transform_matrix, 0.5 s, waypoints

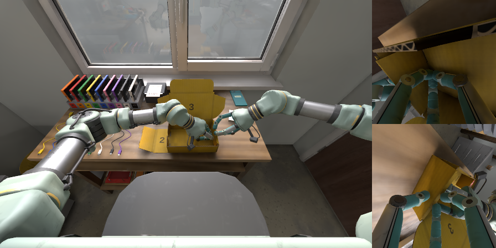R 464 -143 68, 0 72 -70, -2 70 72, 22, tips 0 -18 146, 14 14 146, -14 14 146. L 468 -110 15, 7 -64 -76, -21 74 -64, 0, tips 0 3 145, 5 -5 146, -5 -5 147. Base. Head 0 49. Camera 100 -1 536, 66 0 -75, 0 -100 0
right matrix: -1.000 -0.016 0.003 0.464 -0.009 0.698 0.716 -0.143 -0.014 0.716 -0.698 0.068; gripper: 0.022; thumb: 0.000 -0.018 0.146; index: 0.014 0.014 0.146; middle: -0.014 0.014 0.146
left matrix: -0.974 -0.214 0.069 0.468 -0.208 0.736 -0.644 -0.110 0.087 -0.642 -0.761 0.015; gripper: 0.000; thumb: 0.000 0.003 0.145; index: 0.005 -0.005 0.146; middle: -0.005 -0.005 0.147
base: 0.000 0.000 0.000
head: 0.000 0.854

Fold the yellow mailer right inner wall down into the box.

right matrix: -1.000 -0.017 -0.009 0.464 -0.018 0.706 0.708 -0.147 -0.006 0.708 -0.706 0.034; gripper: 0.019; thumb: 0.000 -0.020 0.146; index: 0.019 0.008 0.147; middle: -0.019 0.009 0.147
left matrix: -0.973 -0.221 0.060 0.468 -0.207 0.738 -0.642 -0.110 0.097 -0.638 -0.764 0.008; gripper: 0.033; thumb: 0.000 -0.017 0.131; index: -0.024 0.013 0.122; middle: 0.025 0.014 0.121
base: 0.000 -0.001 0.000
